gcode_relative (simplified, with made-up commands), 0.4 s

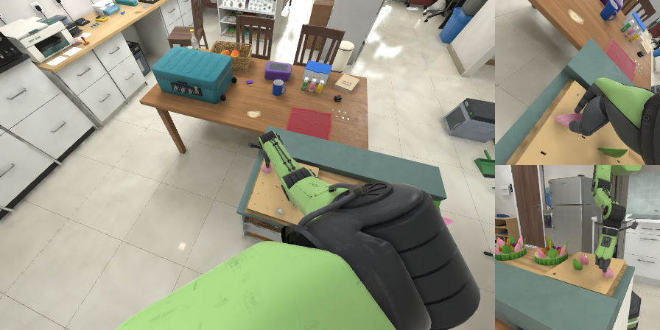R 509 -369 98, -33 15 -93, 64 -69 -34, 9, tips 15 29 125, 15 64 125, 6 44 74, -10 40 66. Base. Head -28 58. Camera 111 -33 897, 47 -25 -85, -47 -88 0

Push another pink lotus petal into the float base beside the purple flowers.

G91 G1 X0.0 Y0.0 Z0.0 A0.0 B0.0 C0.0 S1.5
M100 (thumb) -0.1 6.5 0.0
M100 (index) 0.1 -4.8 0.0
